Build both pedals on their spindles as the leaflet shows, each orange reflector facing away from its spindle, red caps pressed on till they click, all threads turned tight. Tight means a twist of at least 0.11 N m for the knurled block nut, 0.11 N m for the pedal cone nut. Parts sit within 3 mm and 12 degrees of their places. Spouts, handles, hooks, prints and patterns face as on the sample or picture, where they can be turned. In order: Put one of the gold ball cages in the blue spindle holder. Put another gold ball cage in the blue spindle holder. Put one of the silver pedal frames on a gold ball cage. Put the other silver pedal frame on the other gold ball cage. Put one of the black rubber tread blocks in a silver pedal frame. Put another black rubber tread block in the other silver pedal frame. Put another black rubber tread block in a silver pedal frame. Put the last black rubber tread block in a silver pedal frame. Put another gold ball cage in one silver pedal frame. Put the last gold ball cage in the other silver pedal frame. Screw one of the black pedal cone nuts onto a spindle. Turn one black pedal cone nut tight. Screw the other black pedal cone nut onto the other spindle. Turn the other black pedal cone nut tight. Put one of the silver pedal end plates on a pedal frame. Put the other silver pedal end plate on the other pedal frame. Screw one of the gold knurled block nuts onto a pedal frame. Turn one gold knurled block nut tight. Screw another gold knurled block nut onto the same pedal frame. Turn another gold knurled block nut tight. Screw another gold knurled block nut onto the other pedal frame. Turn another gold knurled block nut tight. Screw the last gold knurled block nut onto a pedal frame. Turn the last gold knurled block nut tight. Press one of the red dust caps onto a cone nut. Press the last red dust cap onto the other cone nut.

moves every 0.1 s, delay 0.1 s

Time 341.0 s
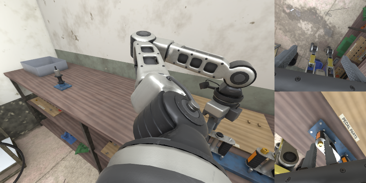C531 R567582318500600499587500550014e505516354 L393527229500600500527500596110e428484167 E426532

hold
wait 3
R500500500500522500500
R500500500500545500500
R500500500500552500500
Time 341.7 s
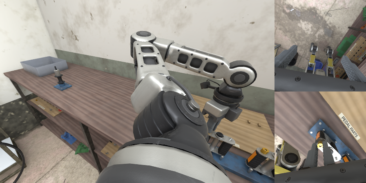C531 R567582318500600499593500538013e505516354 L393527229500600500527500596110e428484167 E426532

R500500500500552500500
R500500500500553500500
R500500500500553499500
R500500500500553499500
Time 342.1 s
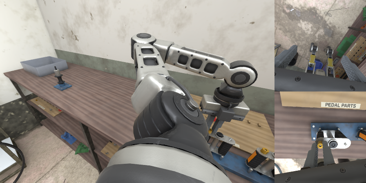C531 R567582318500600500587500451013e505518354 L393527229500600500527500596110e428484167 E426532

R499500499500553500500
R499500499500552500500
R500500500499552500500
R500500500499553500500e500507501
